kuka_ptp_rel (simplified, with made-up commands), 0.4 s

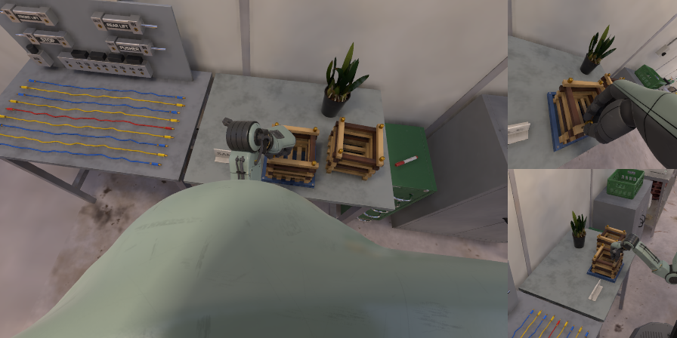R joints 9 0 131 -31 -106 40, 466 -152 194, 0 0 -100, 43 -90 0, 4, tips 20 43 149, 31 66 150, 8 67 149, -14 52 67. Torso joints 779. Base. Camera 91 -12 878, 43 -8 -90, -19 -98 0

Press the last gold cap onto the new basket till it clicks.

PTP_REL {A1 -0.18, A2 -0.53, A3 -0.66, A4 0.08, A5 0.94, A6 0.75}
GRIP(0.0)
